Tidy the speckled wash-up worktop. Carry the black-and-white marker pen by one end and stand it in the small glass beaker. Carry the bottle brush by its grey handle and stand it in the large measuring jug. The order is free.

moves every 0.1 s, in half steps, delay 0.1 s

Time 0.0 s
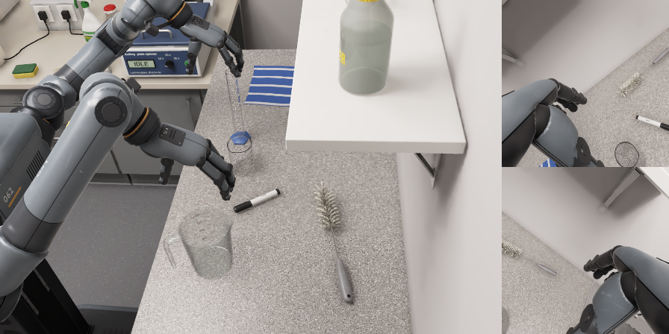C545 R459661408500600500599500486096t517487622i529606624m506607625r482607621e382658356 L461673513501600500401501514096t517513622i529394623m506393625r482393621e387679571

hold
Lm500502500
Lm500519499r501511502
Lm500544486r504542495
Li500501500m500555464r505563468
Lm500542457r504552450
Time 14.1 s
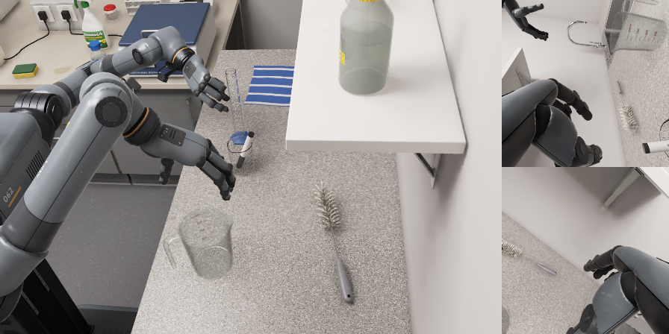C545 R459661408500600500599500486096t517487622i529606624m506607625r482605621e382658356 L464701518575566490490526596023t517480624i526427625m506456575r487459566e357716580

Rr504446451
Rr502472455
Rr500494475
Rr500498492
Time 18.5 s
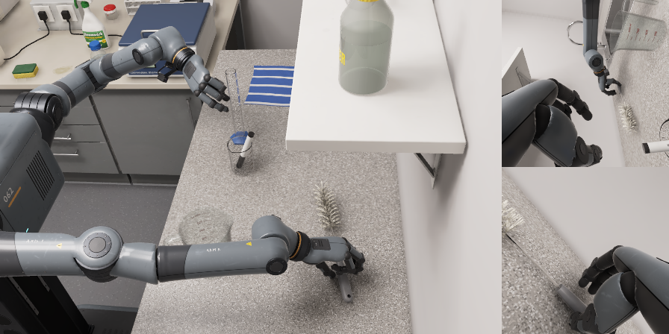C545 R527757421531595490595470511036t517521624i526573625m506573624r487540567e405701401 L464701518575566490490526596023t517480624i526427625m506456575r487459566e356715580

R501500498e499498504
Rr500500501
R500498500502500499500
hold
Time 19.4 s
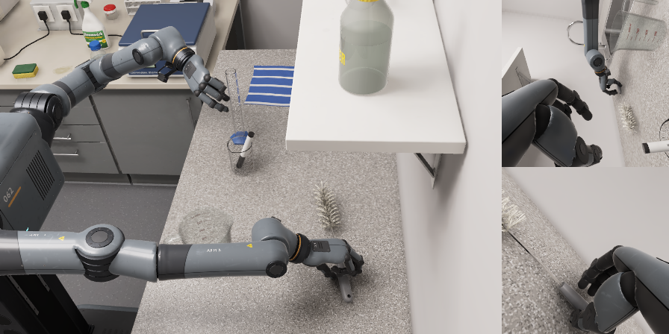C545 R527758421531595491595470510029t517524624i526569625m506569624r487540567e405701402 L464701518575566490490526596023t517480624i526427625m506456575r487459566e356715580

Rt500504500i500495500m500495500
Rt500504500i499495500m500495500
Rt500504500i499495500m500495500
Rt500504500i499494500m500495500
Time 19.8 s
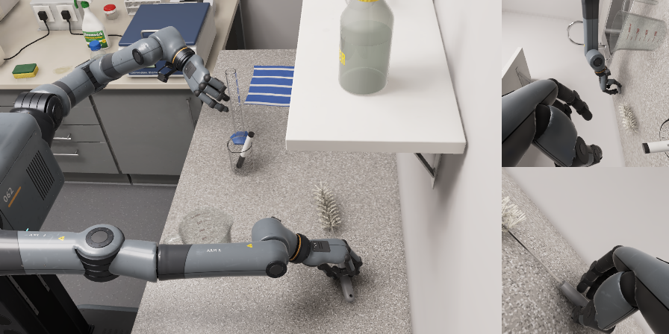C545 R527758421531595491595470510019t517529624i525564625m506564624r487540567e405701402 L464701518575566490490526596023t517480624i526427625m506456575r487459566e356715580

Rt500499500i500499500m500495500
Rt500499500m500495500
R500502500m500495500
Rt501509498i499494499m500498499r500500499
Rt502523493i499488496m500493495r500500497
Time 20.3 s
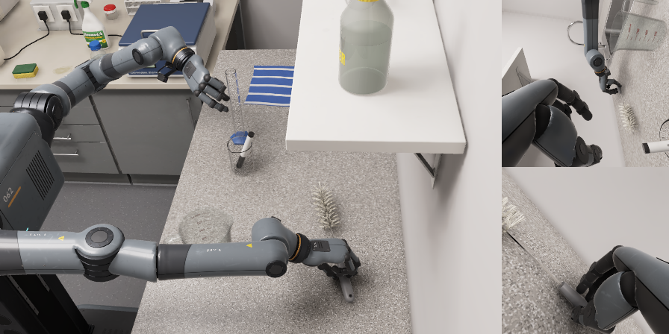C545 R527758421531595491595470510016t517528624i525562625m506558625r487540567e405701402 L464701518575566490490526596023t517480624i526427625m506456575r487459566e356715580

Rt504533487i499483494m500487492
Rt504534486i499482493m500484492r500500497
Rt504527489i499485494m500485492r500500497
Rt503515495i499490496m500489495r500500497
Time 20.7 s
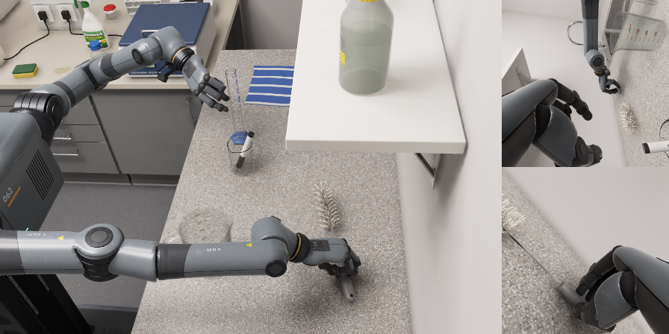C545 R527757421532594491595469510003t516538622i524557624m506557624r487540564e405701402 L463701518575566490490526596023t517480624i526427625m506456575r487459566e356715580

Rt501504499i499494498m500500501r500500497
Rt500497501i500497499m500503501r500501498
R504504499500500500500t500493503i500500501m500505502
Rt500492503r500501501
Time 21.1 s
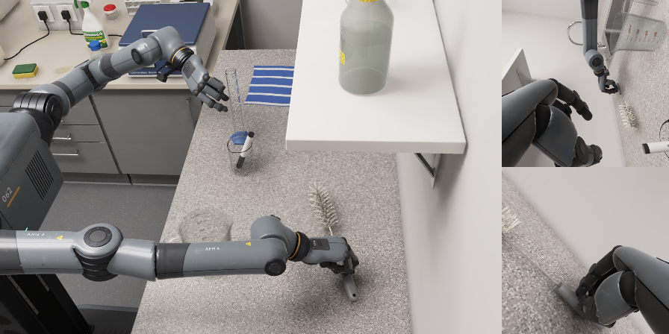C545 R527756421532594491594469510000t517545619i524556623m506551622r487540561e405701402 L463701518575566490490526596023t517480624i526427625m506456575r487459566e356715580

Rr500500502
Ri500500499r500500502
Rr500499502
hold
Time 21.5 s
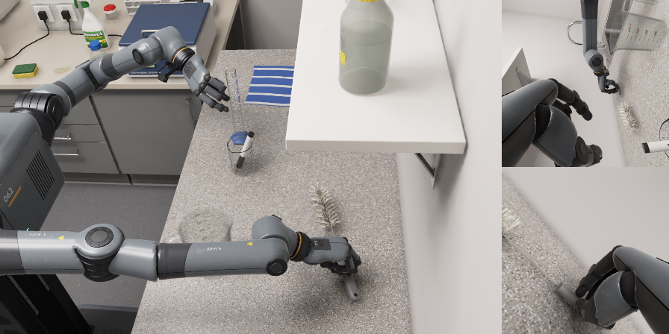C545 R528756421532594491594469510001t517538622i524556624m506556623r487541562e406701401 L464701518575566490490526596023t517480624i526427625m506456575r487459566e356715580

Rr500500501
R500502500
R500500500
hold
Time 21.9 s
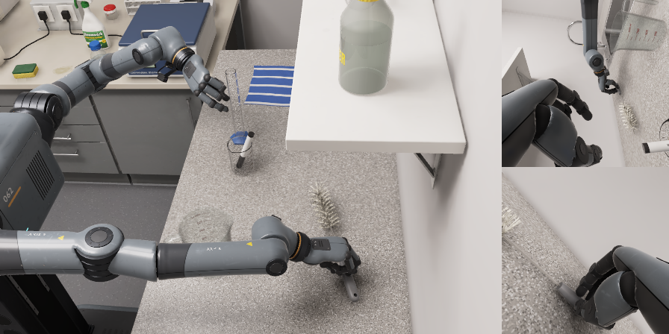C545 R528756421532594491594469510002t517538622i524557624m506556623r487541563e406701401 L464701518575566490490526596023t517480624i526427625m506456575r487459566e356715580

hold
hold
hold
Rt500495501i500504501m500505501r500500501
Rt500487501i501512501m500513501r500500502
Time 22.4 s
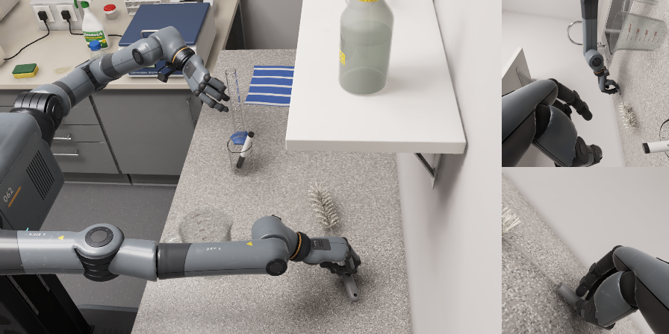C545 R528756421532594491594469510003t517537622i524557624m506556623r487541563e405701402 L464701518575566490490526596023t517480624i526427625m506456575r487459566e356715580

Rt500483501i501513501m500517501r500499503
Rt500486501i501514501m500514501
Ri501508500
Rm500503500
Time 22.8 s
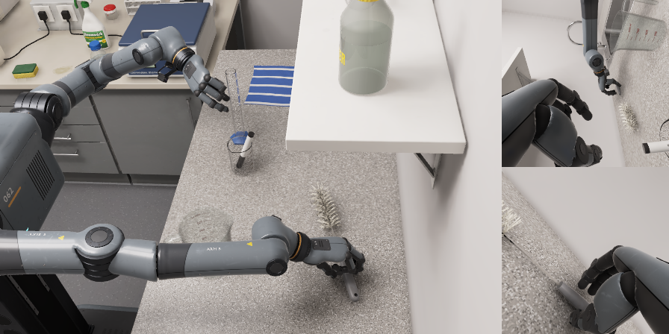C545 R528756421532594491595469510035t517521624i526572625m506573625r487540566e406701402 L464701518575566490490526596023t517480624i526427625m506456575r487459566e356715580

hold
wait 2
Rt500499500i500501500m500501500
R496498499
R492496500499500502500i500501500
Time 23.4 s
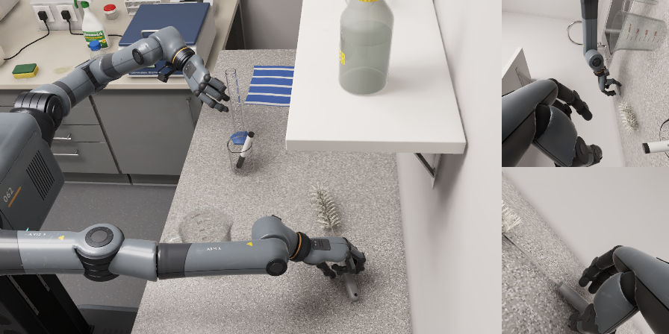C545 R527756421532594491594469510040t517518624i526575625m506575625r487540566e406701402 L464701518575566490490526596023t517480624i526427625m506456575r487459566e356715580

R491490498
R494486500
hold
R498496501
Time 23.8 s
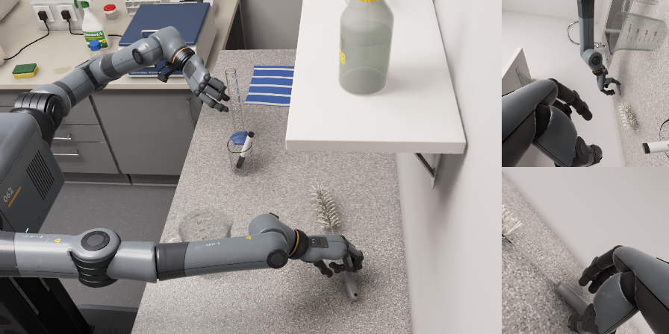C545 R526754421531595490595470510041t517518624i526575625m506576625r487540566e406698396 L464701518575566490490526596023t517480624i526427625m506456575r487459566e356715580

hold
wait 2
R500498500 L500498500
Re501504496 Le504504501
Re500508494 Le507510502
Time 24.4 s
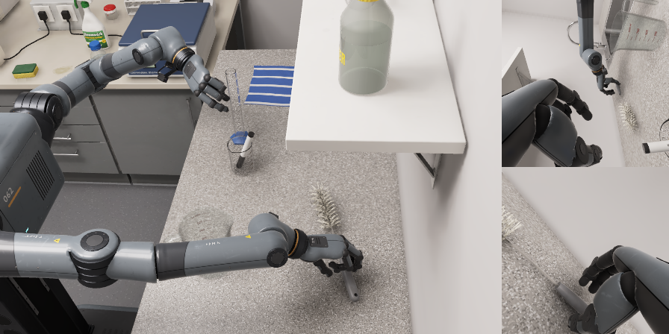C545 R526754421531595490595470510041t517518624i526575625m506576625r487540566e406697396 L464701518575566490490526596023t517480624i526427625m506456575r487459566e356715580

Re501510489 L500498500e511514501
Re501512489 Le511514503
Re501516489 Le513516502
Re499516490 Le513518502
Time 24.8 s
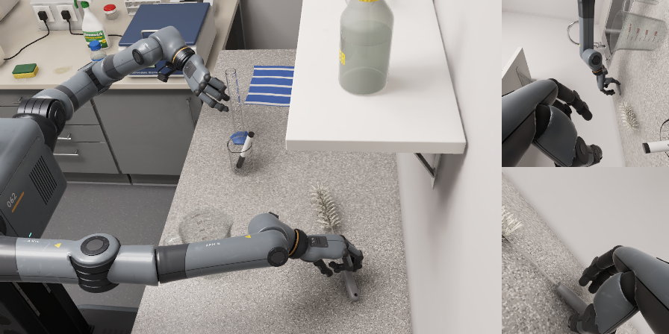C545 R526754421531595490595470510041t517518624i526575625m506576625r487540566e406700394 L464701518575566490490526596023t517480624i526427625m506456575r487459566e358717580

Re499518490 Le515518502
Re500520492 Le515518502
Re500520494 Le515518502
Re498520494 Le513516501
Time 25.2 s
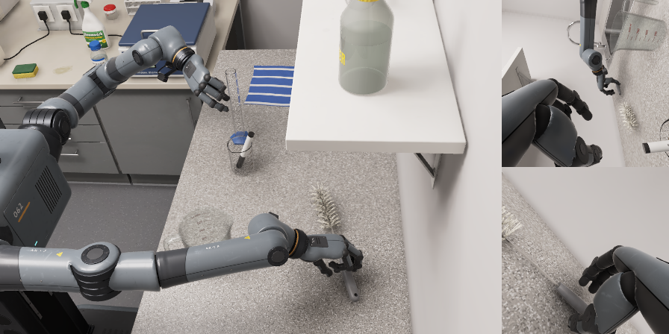C545 R526754421531595490595470510041t517518624i526575625m506576625r487540566e406704392 L464701518575566490490526596023t517480624i526427625m506456575r487459566e361722581

Re499520496 L500500500e511514501
Re499518496 Le509510502
Re499516498 Le508510500
R500500500e499510498 Le506508500
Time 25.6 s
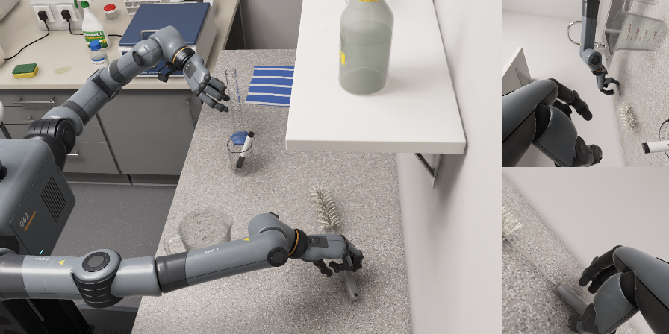C545 R526754421531595490595470510041t517518624i526575625m506576625r487540566e406708391 L464701518574566490490526596023t517480624i526427625m506456575r487459566e364725581

Re500508500 L499502498
hold
hold
hold
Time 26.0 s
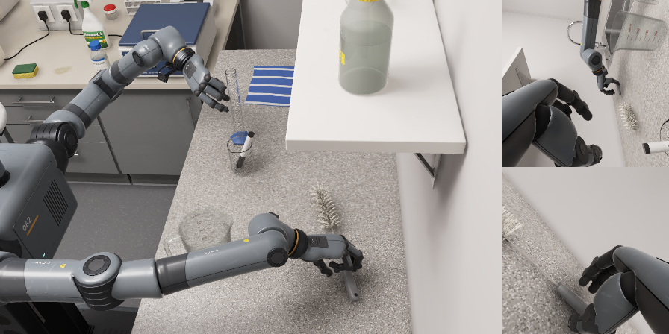C545 R526754421531595490595470510041t517518624i526575625m506576625r487540566e406710391 L464701518575566490490526596023t517480624i526427625m506456575r487459566e365726581

R502502499502502499500t500497500i500503500m500503500
R506504500504506499500
R510504499506508498500
R512502499506508498500
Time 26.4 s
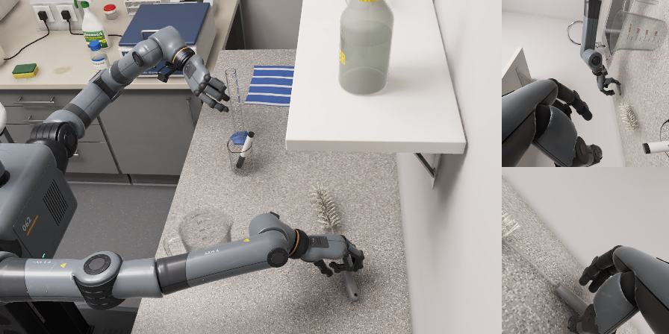C545 R527754421531595491595469508045t517516624i526577625m506578625r487540566e406710392 L464701518575566490490526596023t517480624i526427625m506456575r487459566e364726581

R510504499504508499500
R508506500502506499500m500499500
R504508499
R502510499
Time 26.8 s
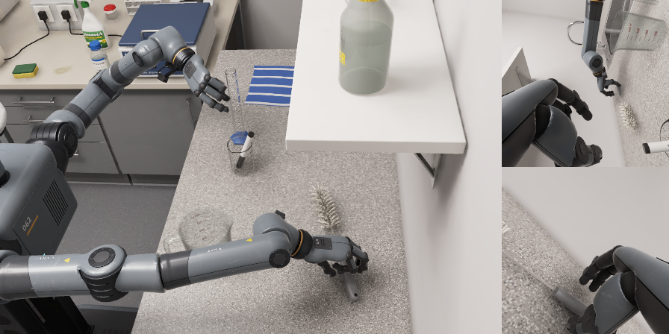C545 R529755421531595492595469502047t517515624i526578625m506578625r487540566e406712397 L464701518575566490490526596023t517480624i526427625m506456575r487459566e364726581

R501512498 L500500500
R500512500t500501500i500499500
R500510500
R500500500
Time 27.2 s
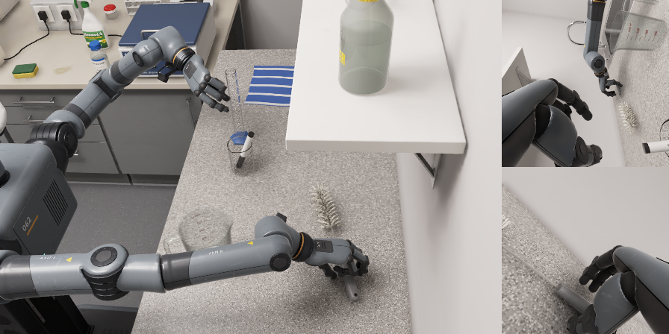C545 R529757420531595492595469502046t517515624i526578625m506578625r487540566e406713398 L464701518575566490490526596023t517480624i526427625m506456575r487459566e364726581

hold
hold
hold
hold
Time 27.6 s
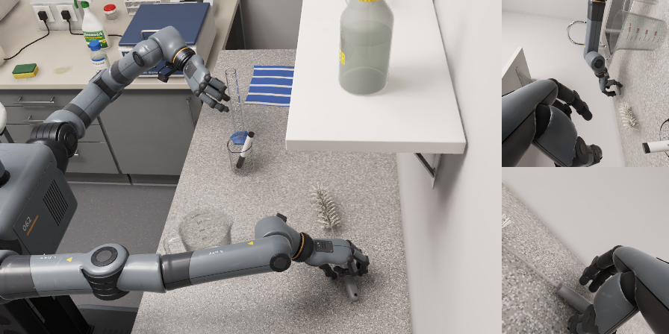C545 R529758420531595492595469502045t517516624i526577625m506578625r487540566e406713398 L464701518575566490490526596023t517480624i526427625m506456575r487459566e364726581

hold
Rt500499500i500501500
R496498501501500502500t500494500i501506500m500506500
R494496502502502506500t500487499i501512500m500512500
R492494500502502508500t500482499i501516500m500516500
R490494501502502508500t500482500i501514501m500517500
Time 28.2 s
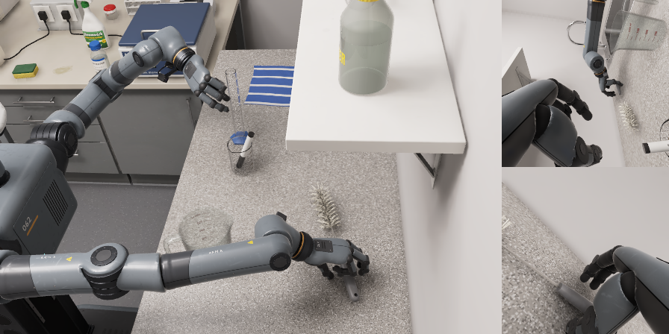C545 R529757421529595493596470501056t517511624i527583625m506583625r487540566e406713399 L464701518575566490490526596023t517480624i526427625m506456575r487459566e364726581

R489494499502502508500t500485499i501513500m500516500
R489496499502502508500t500491499
R489496499500502508500i501506499
R492496500500504508500
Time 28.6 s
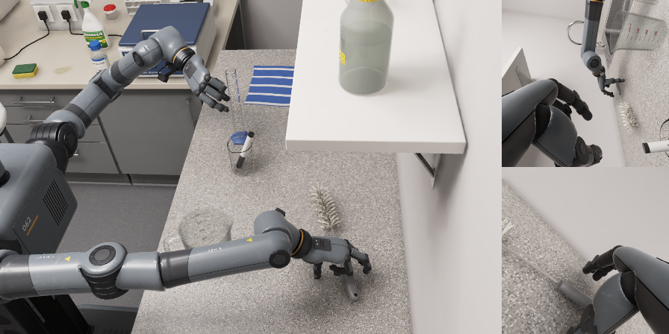C545 R526756421524597494597476499095t517491623i529601625m506603625r487540566e406711398 L464701518575566490490526596023t517480624i526427625m506456575r487459566e364726581

R490498501503504510500
R490500501503502510500
R489498499502502508500
R489498499502502508500
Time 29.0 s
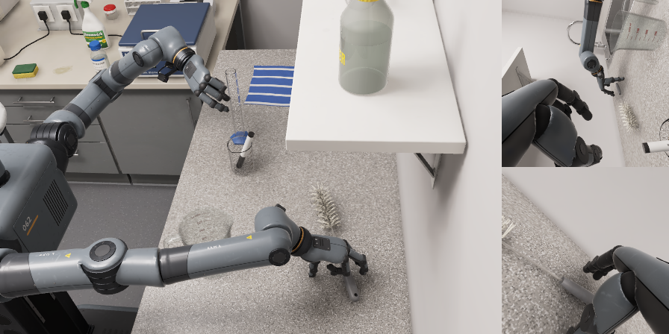C545 R524756421517598494598483497096t516489623i529603624m506604625r487540566e406711400 L464701518575566490490526596023t517480624i526427625m506456575r487459566e364726581

R491498498500502508500
R494500500
hold
R500506500
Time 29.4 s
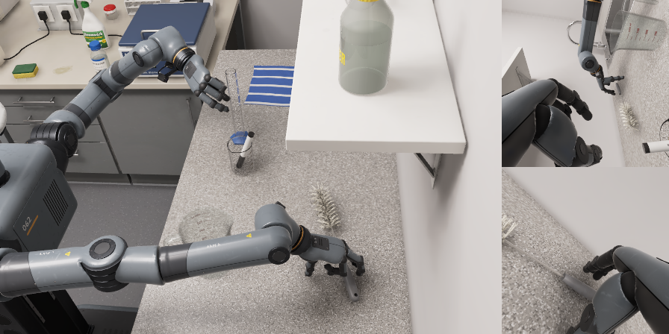C545 R522756421512599495599488495096t516489623i529603624m506604625r487540566e406710401 L464701518575566490490526596023t517480624i526427625m506456575r487459566e364726581

R499510498
R500512500
R500512500
R500510500
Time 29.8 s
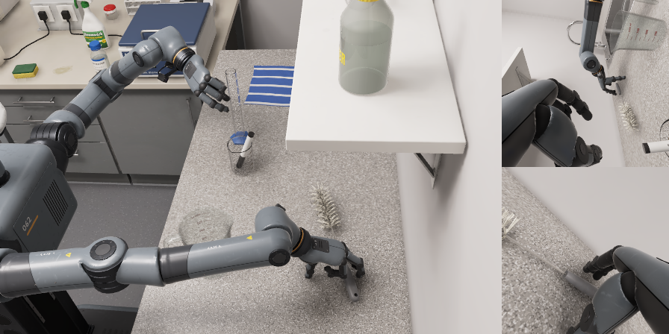C545 R522758421512599495599488495096t516489623i529603624m506604625r487540566e406711401 L464701518575566490490526596023t517480624i526427625m506456575r487459566e364726581

R500506500
hold
hold
hold
R496502499501502504500
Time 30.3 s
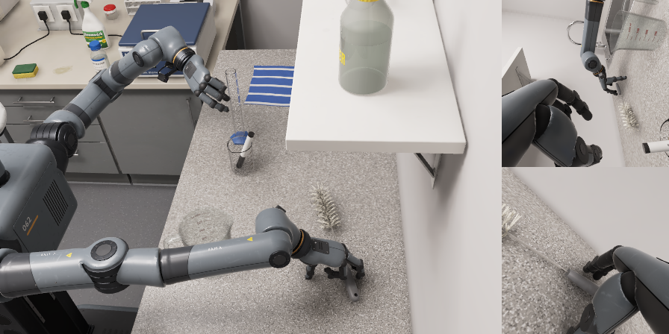C545 R522759421512599495599488495096t516489623i529603624m506604625r487540566e406712401 L464701518575566490490526596023t517480624i526427625m506456575r487459566e364726581

R490504501500502508500t500502501i500499501m500498500
R488502501500500508500t500503501m500499500
R490500501500500506500t500511503i500495502m500494501r500501498
R489500499t500520504i499490503m500489501r500500497
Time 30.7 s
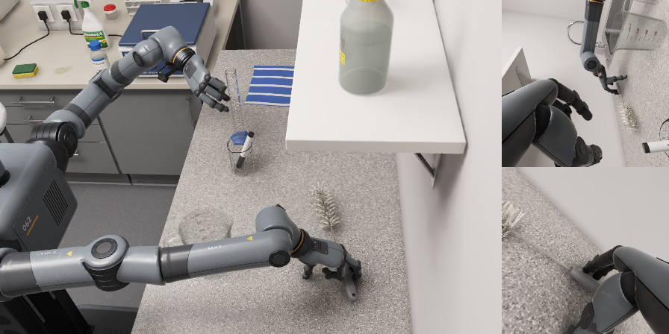C545 R520760421507600495600493495095t517491623i529602625m506603625r487540566e406712403 L464701518575566490490526596023t517480624i526427625m506456575r487459566e364726581

R489500499501500502500t501521503i499489502m500488500r500500497
R491500498t501526501i499486501m500487499r500500497
R494500500t501521500i499489500m500490499r500500497
R496502499t501518497i500491499m500491499r500500497
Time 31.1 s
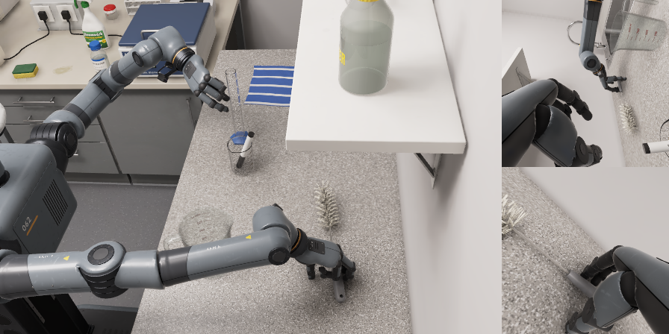C545 R518759421506600495600494494055t517517627i527587627m506588625r487540562e406710398 L464701518575566490490526596023t517480624i526427625m506456575r487459566e364726581

R496502501t501508497r500500497
R496502501t499490497i499494498m500492500r500500506
R496500499i500497498m500496500r500500506
Rt499483500i500504499m500503501
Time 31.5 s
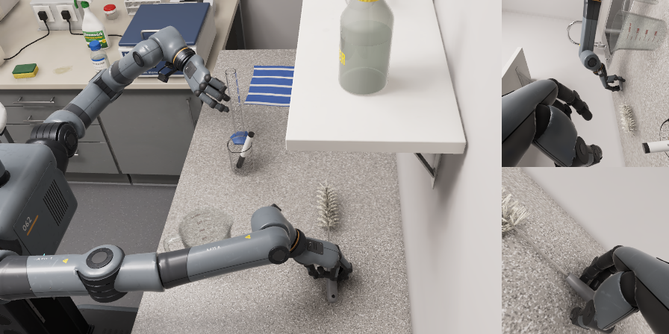C545 R517760421506600495600494494039t517523624i526578625m506579624r487540563e406710395 L464701518575566490490526596023t517480624i526427625m506456575r487459566e364726581

Rt500495500i500501500m500500501r500500502
Rt500494500i501505500m500505500r500500501
R498500501499500498500t500498500i500502500m500501500
hold
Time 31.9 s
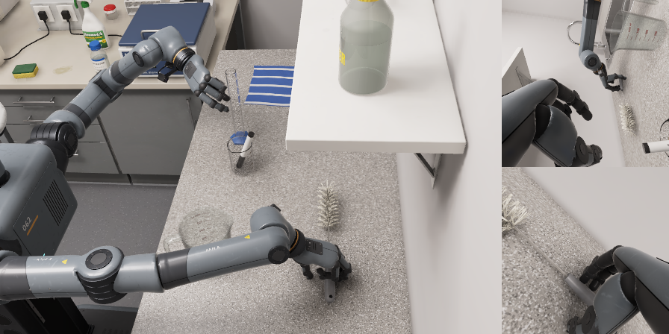C545 R517760421506600495600494494051t517513624i527580625m506581625r487540566e406710395 L464701518575566490490526596023t517480624i526427625m506456575r487459566e364726581

Rt500502500
Rt500506500i500497500m500497500
R498502501t501512499i500494500m500495499r500500498
R498502501501500498500t502521497i499489499m500490498r500500497
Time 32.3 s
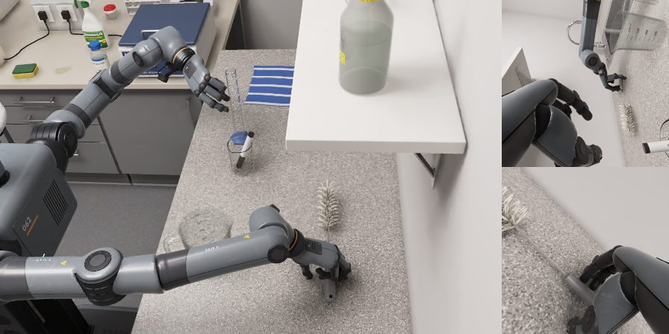C545 R517760421507600495600493494050t516514624i527581625m506581625r487540567e406709393 L464701518575566490490526596023t517480624i526427625m506456575r487459566e364726581

Rt502523495i499488498m500488497r500500497
R500502500t502522494i499487498m500487497r500500497
R500502500t499488502i500502500m500502501r500500503
Rt499490503i500502501m500503502
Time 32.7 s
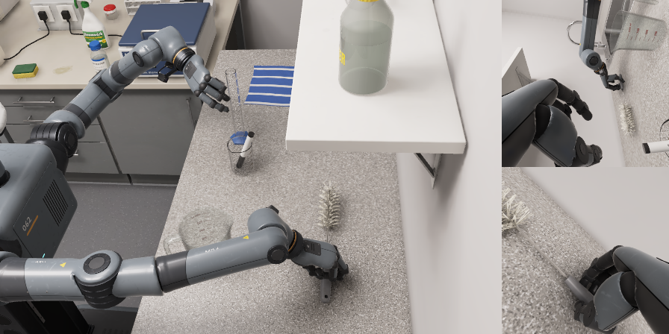C545 R516760421508600495600492494018t518535620i526570624m506570622r487540563e406709392 L464701518575566490490526596023t517480624i526427625m506456575r487459566e364726581

Rt499496502i500501501m500502502r500500502
Rt500511498i499494499m500494499r500501498
Rt502523493i499487497m500488496r500500497
R500502500t503528489i499484496m500484495r500500497
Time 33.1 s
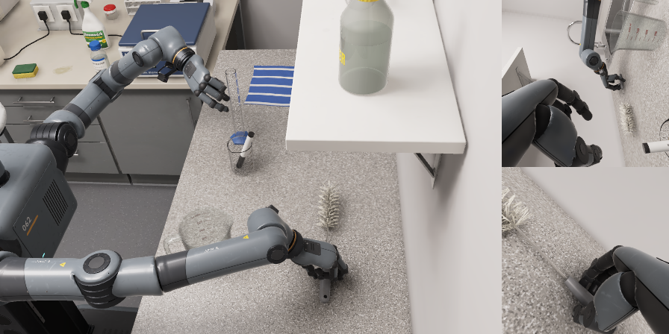C545 R516760421508600495600492494020t517533622i525569624m506569624r487541565e406709392 L464701518575566490490526596023t517480624i526427625m506456575r487459566e364726581

R500500500i499486496r500500497
Ri499486496m500487495r500500497
Rt503524490i499485496m500486495r500500497
Rr500500497
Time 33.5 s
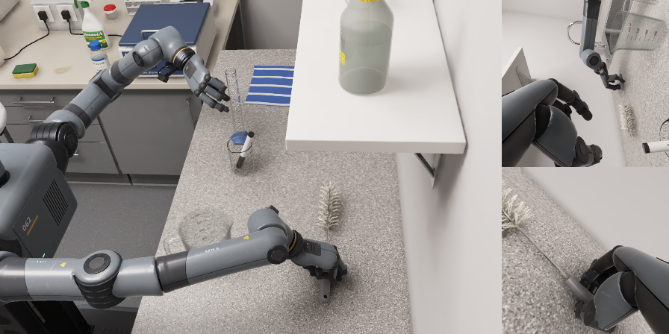C545 R516760421508600495600492494015t517536621i525567624m506567623r487540561e406709392 L464701518575566490490526596023t517480624i526427625m506456575r487459566e364726581

hold
Rr500501498
R498494501
R494484500
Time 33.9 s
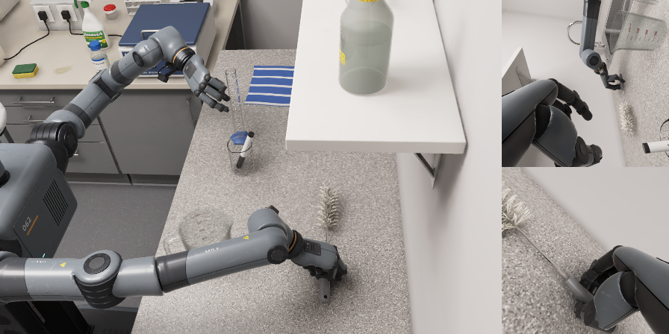C545 R516760421508600495600492494015t517535621i525566624m506567624r487541558e406709392 L464701518575566490490526596023t517480624i526427625m506456575r487459566e364726581

R488464501495500497500r500501499
R478442502486500496500
R466420506479498492500
R457408508473498491500t502513494i499490497m500493498r500501499
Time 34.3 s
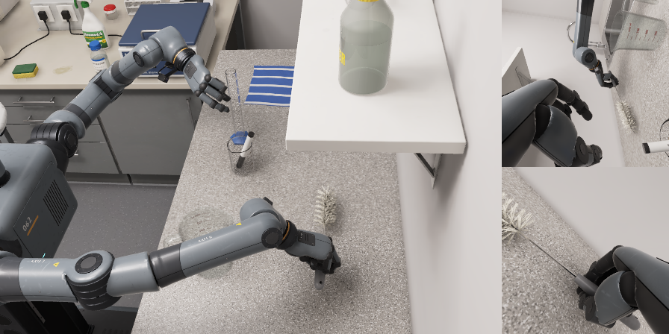C545 R513751421511599488599489495000t518549617i525558622m506556620r487542557e405704388 L464701518575566490490526596023t517480624i526427625m506456575r487459566e364726581

R452404507468498490500t502512495
R450404508466498491500t502513495i499489497m500495499
R448406509466500491500t502514493i499488496m500495498
R446406507466500491500t503516493i499487496m500494498
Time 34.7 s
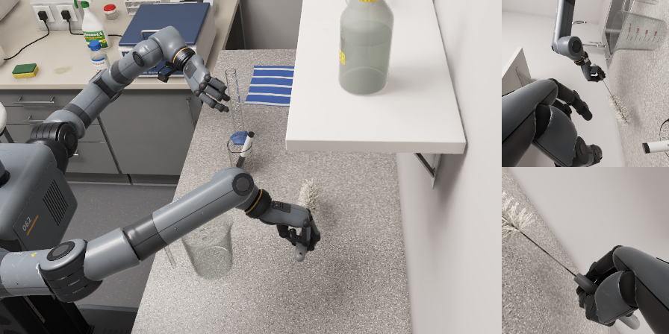C545 R505732422518593469598481500000t518549618i525558623m506554620r486543556e400688383 L464701518575566490490526596023t517480624i526427625m506456575r487459566e364726581

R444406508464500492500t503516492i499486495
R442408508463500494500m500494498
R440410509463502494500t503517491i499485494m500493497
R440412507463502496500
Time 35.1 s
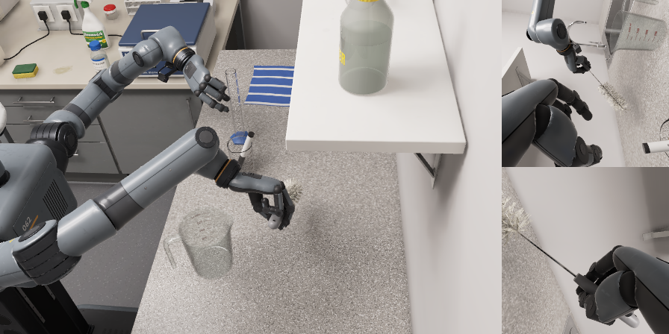C545 R493712422525580446596474506000t518549618i525558623m506552621r486543556e393674384 L464701518575566490490526596023t517480624i526427625m506456575r487459566e365726581

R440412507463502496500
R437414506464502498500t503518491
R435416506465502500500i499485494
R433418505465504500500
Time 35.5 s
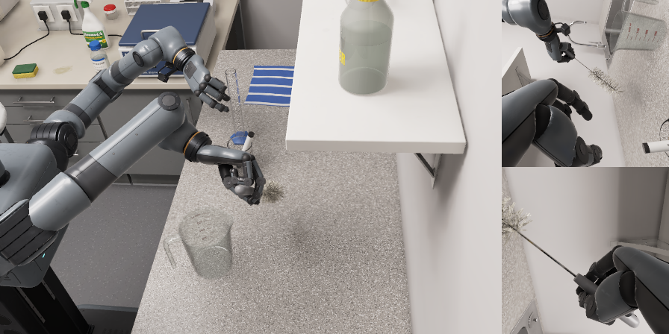C545 R478690423527559424595473513000t518549618i525558623m506552621r486543556e386663387 L464701518575566490490526596023t517480624i526427625m506456575r487459566e364726581

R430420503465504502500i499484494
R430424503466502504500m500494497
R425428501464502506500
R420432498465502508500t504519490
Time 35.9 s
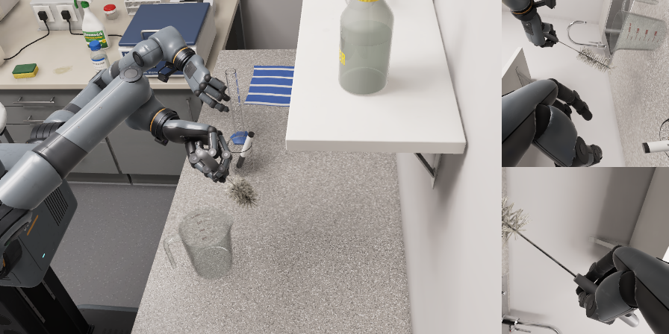C545 R463673423526538411596478518000t518549619i525558624m506552621r486543556e377654389 L464701518575566490490526596023t517480624i526427625m506456575r487459566e364726581

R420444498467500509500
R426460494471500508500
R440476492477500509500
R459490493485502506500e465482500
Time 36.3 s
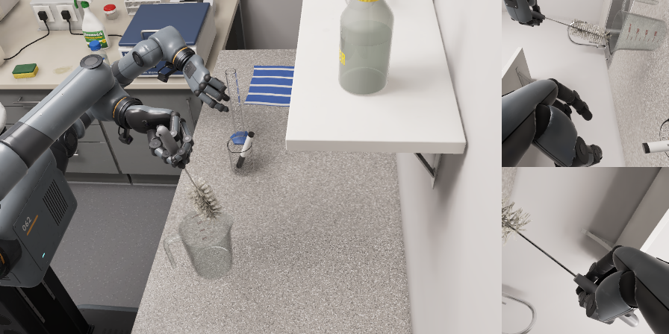C545 R448662422524519405597487522000t518550619i525558624m506552621r486543556e366647387 L464701518575566490490526596023t517480624i526427625m506456575r487459566e365726581

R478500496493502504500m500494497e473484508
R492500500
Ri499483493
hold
